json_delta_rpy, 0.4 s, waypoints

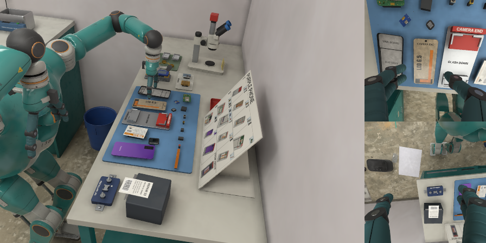R 307 -251 275, 0 0 -100, 0 100 0, 126, tips 0 -75 146, 12 74 147, -12 74 147. L 447 314 97, -1 1 -100, 8 -100 -1, 76, tips 0 47 145, 12 -46 147, -12 -46 147. Base. Camera 694 -777 782, -7 79 -60, 98 15 9

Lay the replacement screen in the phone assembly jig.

{"right": {"position": {"x": 0.1, "y": 0.0, "z": -0.2}}, "left": {"position": {"x": -7.5, "y": 0.9, "z": -7.1}, "rotation": {"roll": 0.5, "pitch": -0.2, "yaw": 0.4}, "grip": 0.61, "thumb": {"thumb_x": 0.0, "thumb_y": 0.1, "thumb_z": 0.0}, "index": {"index_x": 0.0, "index_y": 0.1, "index_z": 0.3}, "middle": {"middle_x": 0.0, "middle_y": 0.1, "middle_z": 0.3}}}
